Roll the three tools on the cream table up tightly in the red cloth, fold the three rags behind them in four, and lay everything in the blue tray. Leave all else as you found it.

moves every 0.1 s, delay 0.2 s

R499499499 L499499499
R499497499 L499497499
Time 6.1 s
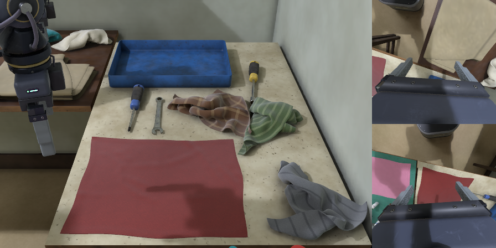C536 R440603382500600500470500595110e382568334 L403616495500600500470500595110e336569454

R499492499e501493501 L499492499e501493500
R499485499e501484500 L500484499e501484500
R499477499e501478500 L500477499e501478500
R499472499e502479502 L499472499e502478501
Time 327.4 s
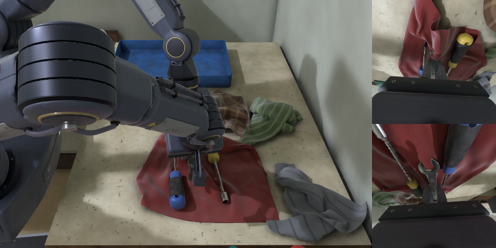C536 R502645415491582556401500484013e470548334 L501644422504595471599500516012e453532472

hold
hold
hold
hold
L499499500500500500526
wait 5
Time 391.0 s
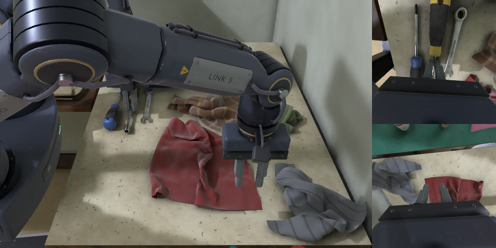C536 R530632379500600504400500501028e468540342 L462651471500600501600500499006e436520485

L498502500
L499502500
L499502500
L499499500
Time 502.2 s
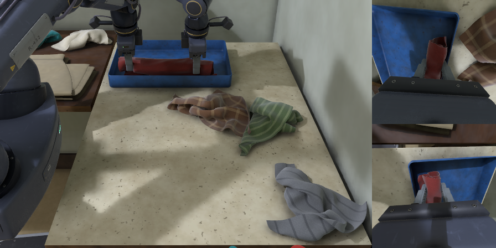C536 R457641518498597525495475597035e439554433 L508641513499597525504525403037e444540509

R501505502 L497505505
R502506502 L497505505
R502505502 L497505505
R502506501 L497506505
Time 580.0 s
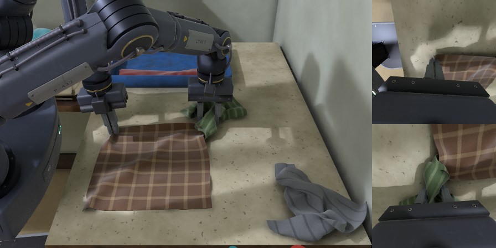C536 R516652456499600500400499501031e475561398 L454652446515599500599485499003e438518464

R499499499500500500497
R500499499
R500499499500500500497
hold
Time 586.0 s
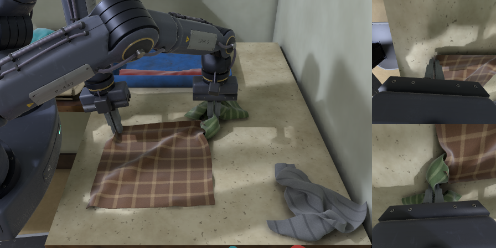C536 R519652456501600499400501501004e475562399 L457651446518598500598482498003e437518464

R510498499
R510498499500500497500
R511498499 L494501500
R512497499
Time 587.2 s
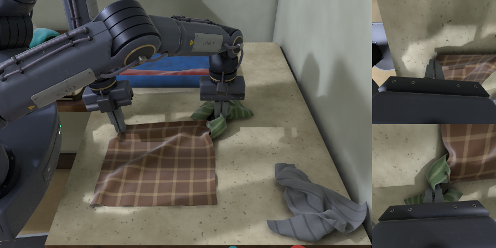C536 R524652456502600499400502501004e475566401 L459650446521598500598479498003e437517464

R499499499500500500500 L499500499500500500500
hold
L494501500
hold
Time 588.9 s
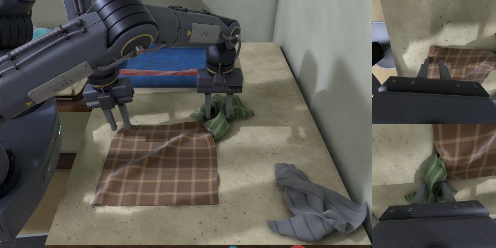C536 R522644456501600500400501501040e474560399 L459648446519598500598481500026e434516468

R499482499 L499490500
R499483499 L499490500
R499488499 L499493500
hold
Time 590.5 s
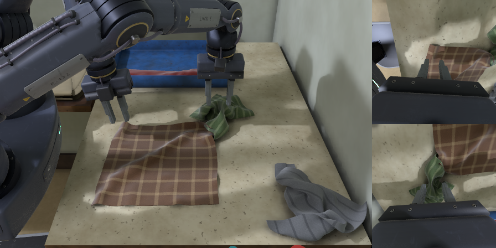C536 R522636455501600500400501501040e473554397 L459642446519598500598481500026e430514476

R497489467500499501500 L515483507501501501500
R496488462 L518482508500501502500
R496488460 L520482509500500502500
R496490461 L522484509500500502500
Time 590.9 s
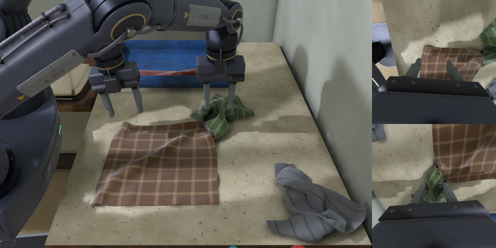C536 R521632444501600500400501500046e472546386 L465637449517599500599483499065e426514484

R496494462 L525487508500500503500
R495497462 L528491508500500503500
R495500462 L531494508500500503500
R495501463 L532496507500500503500
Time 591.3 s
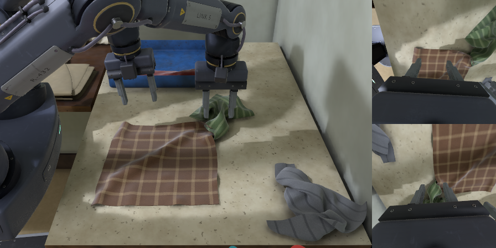C536 R519629428501600500400501500046e470539373 L475631453513599499599487499065e427516489

R495502463 L533497507500500503500
R495502464 L532497507500500503500
R494504464 L532498507500500503500
R494506466 L532500505500500503500
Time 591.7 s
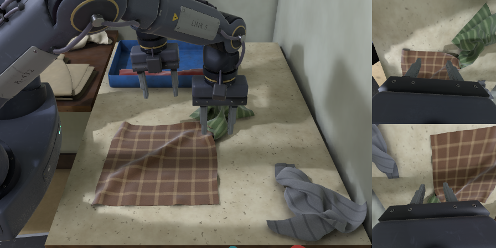C536 R517630413501600500400501500046e467534363 L488629456508600499600492499065e435521490

R495509470 L533505504500500502500
R496512473 L533508502500500502500
R496515475e502505484 L533511501500500502500
R496516476 L533512500501500502500
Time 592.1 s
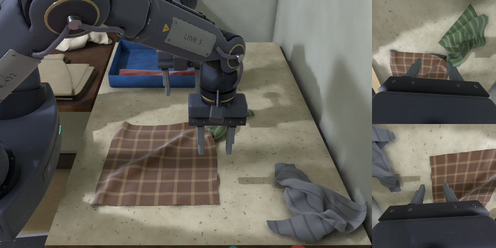C536 R515633400500600500400500500046e465533355 L502630458504600499600496499065e445528490

R496515479 L530512500
R496513482 L526510499500500501500
R497509487 L518507500
R498506492 L511505500
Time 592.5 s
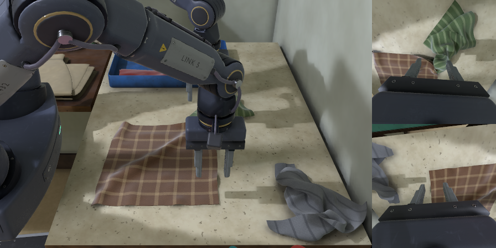C536 R514640391500600500400500500046e465534350 L515636458501600500600499499065e455538487

R499502497 L504501500500500500500
R499500499
hold
hold
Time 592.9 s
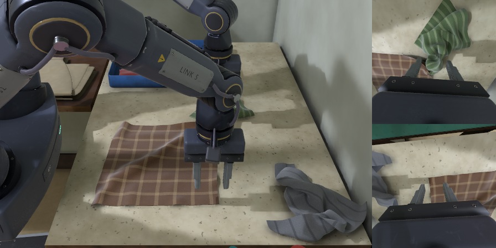C536 R514642388500600500400500500046e465535349 L520637458499600499600501499065e457541486

hold
hold
hold
L499499501
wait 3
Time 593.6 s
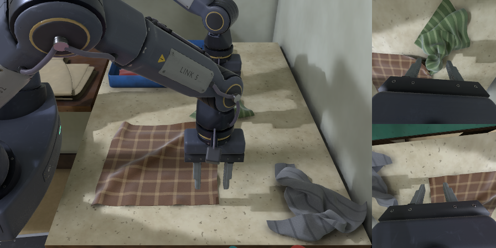C536 R514642388500600500400500500046e465535349 L520637458500600499600500499065e457540486

R499501500 L499501499
R499502500 L499503499
R499505500 L499508499
R499507501 L500511499
R499510501 L500515499
R499511502500501500500 L500516499
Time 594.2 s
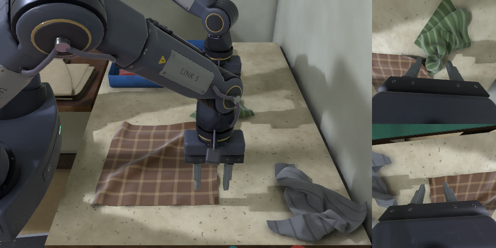C536 R514644388500600500400500500046e466536350 L520640458499600499600501499065e458542486

R499512501 L500518499501500500500
R499511502 L500517498
R499511501 L500516497
R499509501 L500513498500499499500
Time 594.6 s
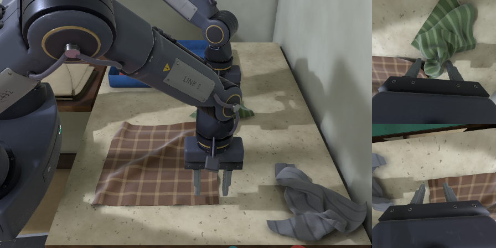C536 R514648388500600500400500501046e469538351 L520647457499600500600501499065e461546485

R499506501 L500509499
R499503501 L499505500
L499502500
R499500500
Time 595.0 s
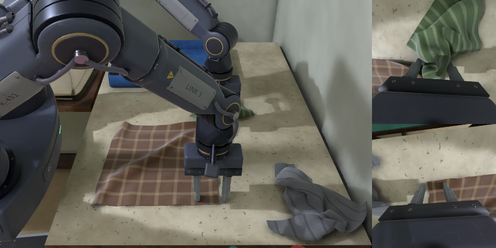C536 R514652389500600500400500501046e470540352 L521652456500600500600500500065e462548484

hold
hold
R499500500
R499501500
R499502500
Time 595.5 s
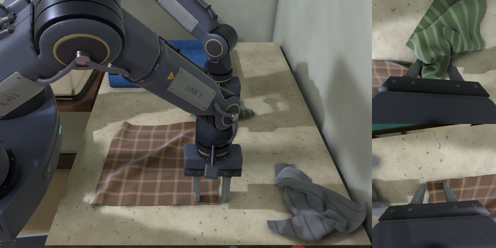C536 R514652389500600500400500501046e470540352 L521652456500600500600500500065e462548484

R499503500
R499503500
hold
R499502500501500500500
hold
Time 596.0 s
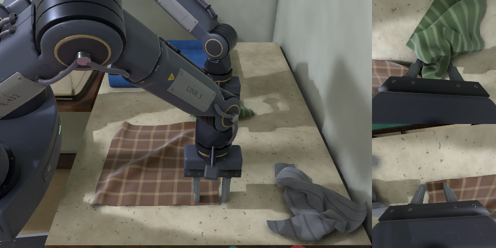C536 R514653389500600500400500501046e470540352 L521652456500600500600500500065e462548484

R499502500500500500500
hold
hold
R499502500500500499484
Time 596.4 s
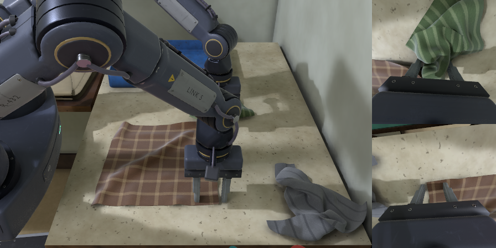C536 R514653389499600500400499501046e471541352 L521652456500600500600500500065e462548484

hold
hold
hold
R500502499
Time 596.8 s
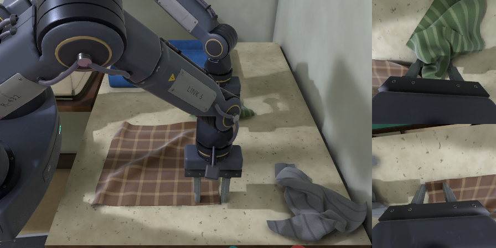C536 R513653389499600500400499501030e470541352 L521652456500600500600500500065e462548484

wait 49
R499501499500500500490
R499501499500500500490
R500502500501500499490
hold
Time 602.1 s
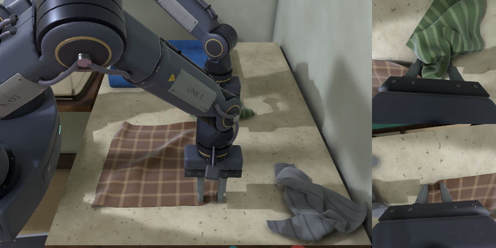C536 R514653389499600500400499501030e470541352 L521652456500600500600500500065e462548484

hold
R499502499500501500490
R499502499500501500490
R499502499500500500494
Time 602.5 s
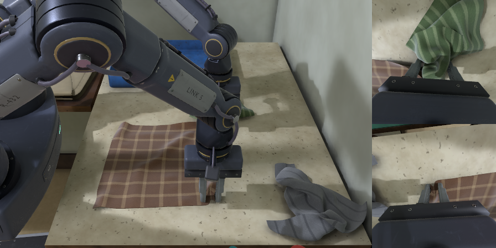C536 R514653389499600501400499501011e470541351 L521652456500600500600500500065e462548484

R499502499500500500495
hold
hold
hold
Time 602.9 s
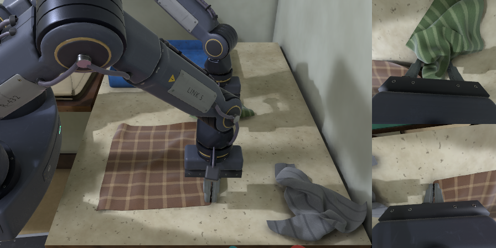C536 R514653389499600501400499501003e470541351 L521652456500600500600500500065e462548484

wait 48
L499500500500500500460
L499500500500500500460
L500500500500500500460
L500499500
L499499500500500500460
L499499500500500500490
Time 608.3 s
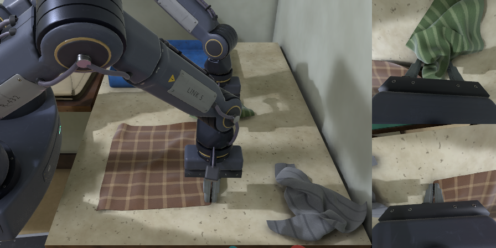C536 R514653389499600501400499501003e470541351 L521652456500600500600500500055e463548484

L499499500500500500490
L499499500500500500490
L499499500500500500490
L499500500500500500462
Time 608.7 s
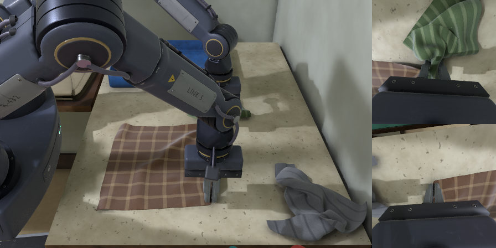C536 R514653389499600501400499501003e470541351 L521652456500600500600500500033e463548484

hold
hold
hold
hold
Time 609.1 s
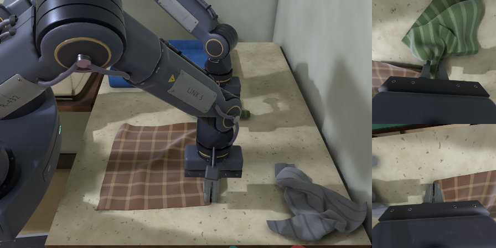C536 R514653389499600501400499501003e470541351 L521652456500600500600500500008e463548484

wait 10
R499500500
R499498500
hold
R499498500
hold
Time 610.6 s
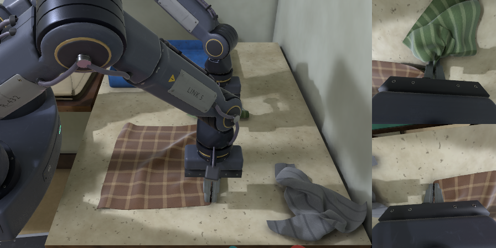C536 R514653389499600500400499501003e470540351 L521652456500600500600500500005e463548484

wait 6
L499499501
L499499503
L500499505
L500499506
L500498507
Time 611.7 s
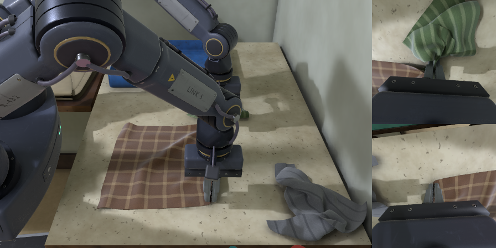C536 R514653389499600501400499501003e470540351 L521652457500600500600500500005e462548484

L499498507
L499498506
L499498506500501499500
L500498506
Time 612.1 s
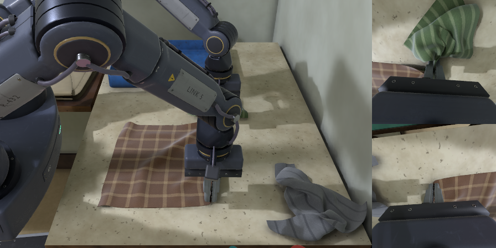C536 R514653389499600501400499501003e470540351 L521652460500600500600500500005e462548486

L500498506
L499498506
L499499506
L499499506
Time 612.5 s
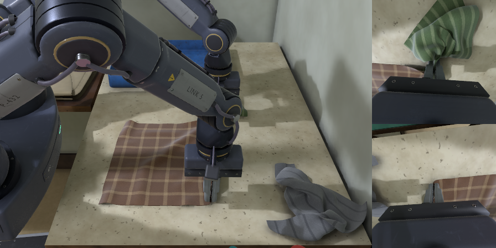C536 R514653389499600501400499501003e470540351 L521651462500600500600500499005e461547487

L499499506
R499500500 L499499506
L499500506
L500499507
